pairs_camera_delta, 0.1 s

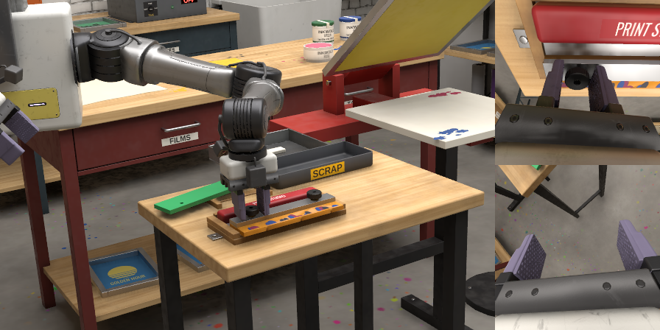R -412 -40 1494, 68 68 28, -2 40 -92, 94. L 7 81 1524, 7 94 32, 94 -17 31, 34. Camera 608, -6 -95 -32

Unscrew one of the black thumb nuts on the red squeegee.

R: position x=+0 y=+0 z=+0 | L: position x=+0 y=+0 z=+0 rotation rx=+0.0 ry=+0.2 rz=+0.1 grip=-19
